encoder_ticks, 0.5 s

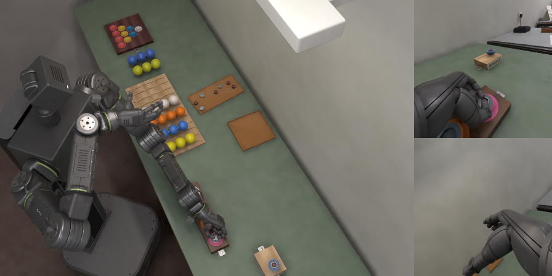R joints 118 29 -68 129 -117 62 -26, 343 112 586, 2 96 -28, 100 -3 -4, 81, tips 13 -10 103, 18 89 104, 3 90 105, -11 90 102, -24 88 86. L joints 35 3 -46 71 2 -52 81, 615 -47 34, 19 -52 -84, -94 -34 0, 0, tips 16 -31 89, 16 -48 90, 5 -36 62, -9 -34 55, -18 -33 50. Torso joints 819. Base. Camera 844 -605 1729, -21 48 -85, 94 34 -3
3393,2374,1273,3516,722,2758,1748,81,13,-10,103,18,89,104,3,90,105,-11,90,102,-24,88,86,2441,2083,1525,2861,2070,1456,2966,0,16,-31,89,16,-48,90,5,-36,62,-9,-34,55,-18,-33,50,819,0,0,2048

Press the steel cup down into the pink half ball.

3390,2376,1272,3510,723,2754,1742,81,13,-10,103,18,89,104,3,90,105,-11,90,102,-24,88,86,2439,2075,1523,2828,2065,1477,2969,0,15,-32,89,16,-47,90,5,-36,57,-9,-34,52,-18,-33,46,818,0,0,2048
